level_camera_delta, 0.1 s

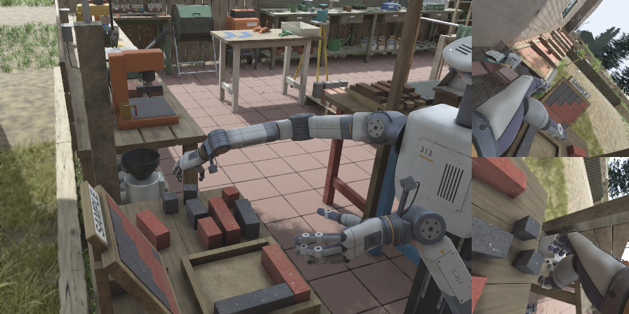R -145 781 1356, -2 92 40, -100 -1 -3, 62, tips 15 8 124, 21 85 125, 4 86 125, -12 86 122, -27 89 109. L 176 509 700, -84 16 52, 52 -3 85, 96, tips 15 12 123, 21 -106 124, 4 -106 125, -13 -107 122, -28 -104 102. Base. Camera 887, 2 45 89, 100 -4 0

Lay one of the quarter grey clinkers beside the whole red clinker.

R500500500500500500499t500500500i500499500m500500500r500499500l500500500 L500500500
